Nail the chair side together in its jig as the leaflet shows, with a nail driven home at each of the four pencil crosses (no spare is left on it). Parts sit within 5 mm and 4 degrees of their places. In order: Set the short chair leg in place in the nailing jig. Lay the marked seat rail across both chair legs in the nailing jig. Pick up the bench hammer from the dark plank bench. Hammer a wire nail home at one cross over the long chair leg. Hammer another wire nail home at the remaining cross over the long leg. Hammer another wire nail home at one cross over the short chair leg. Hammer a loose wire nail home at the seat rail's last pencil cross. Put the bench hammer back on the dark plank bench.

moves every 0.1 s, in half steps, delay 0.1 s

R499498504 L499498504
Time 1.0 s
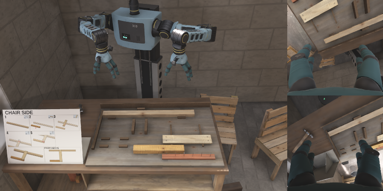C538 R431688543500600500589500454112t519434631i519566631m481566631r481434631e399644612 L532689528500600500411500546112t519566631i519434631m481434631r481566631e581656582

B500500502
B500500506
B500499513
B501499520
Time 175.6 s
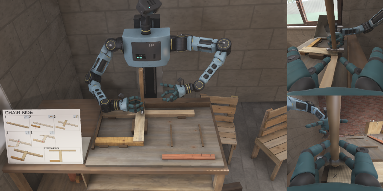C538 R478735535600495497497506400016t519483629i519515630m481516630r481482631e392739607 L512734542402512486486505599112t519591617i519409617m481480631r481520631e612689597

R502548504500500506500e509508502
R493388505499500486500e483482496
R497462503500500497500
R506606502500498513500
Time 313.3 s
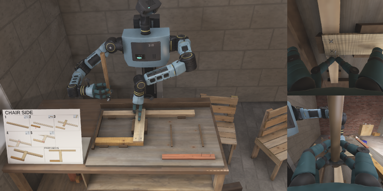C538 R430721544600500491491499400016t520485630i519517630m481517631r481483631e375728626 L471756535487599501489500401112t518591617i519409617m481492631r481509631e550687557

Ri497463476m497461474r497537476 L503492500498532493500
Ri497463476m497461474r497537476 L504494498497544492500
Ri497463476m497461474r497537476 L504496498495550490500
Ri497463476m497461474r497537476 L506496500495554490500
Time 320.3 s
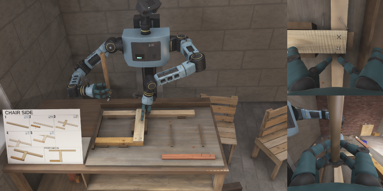C538 R430721544600500491491499400016t520485630i519517631m481517631r481483631e375728626 L484758534483598501506500600112t518591617i519409617m481485631r481514631e564689559

Ri496463477m497461474r497537476 Lr500498500
Ri496463477m497461474r496537476 Lr500497499
Ri496463477m497461474r496537476 Lr500498499
Ri496463477m497461474r496537476
Ri496463477m497461474r496537476 Lr500501500
Ri496463477m497461474r496537476
Ri496463477m497461474r496537476
Ri496463477m497461474r496537476 L502498501
Ri496463477m497461474r496537476 L499498502
Ri496463477m497461474r496537476 L497498503
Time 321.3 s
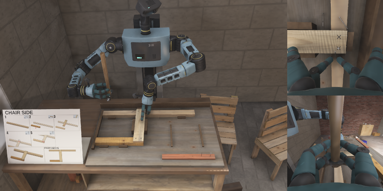C538 R430721544600500491491499400016t520485630i519517631m481517631r481483631e375728626 L484758534483598501506500600112t518591617i519409617m481487631r481512631e564689559

Ri496463477m497461474r496537476 L495498503
Ri496463477m497461474r496537476 L495498503
Ri496463477m497461474r496537476 L495498503500502500500
Ri496463477m497461474r496537476 L495498503
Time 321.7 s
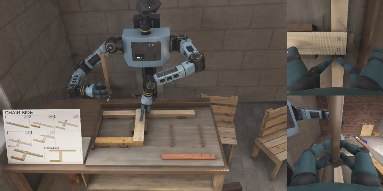C538 R430721544600500491491499400016t520485630i519517631m481517631r481483631e375728626 L482758534483598501506500600112t518591617i519409617m481487631r481512631e563689559

Ri496463477m497461474r496537476 L495498503
Ri496463477m497461474r496537476 L496498502
Ri496463477m497461474r496537476 L496500502
Ri496463477m497461474r496537476 L497500503
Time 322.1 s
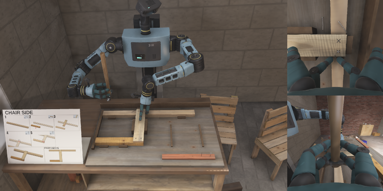C538 R430721544600500491491499400016t520485630i519517631m481517631r481483631e375728626 L481757534483599502507500600112t518591617i519409617m481487631r481512631e562690558

Ri496463477m497461474r496537476
Ri496463477m497461474r496537476 L500498503
Ri496463477m497461474r496537476 Lr500501501
Ri496463477m497461474r496537476 Lm500500501r500502501
